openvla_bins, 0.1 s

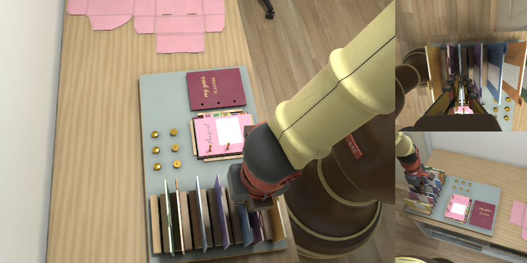R 98 145 668, -1 42 91, -99 11 -6, 8. Base. Camera 1555, 1 -42 -91

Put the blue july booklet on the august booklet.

128 128 128 128 128 128 0 128 128 128
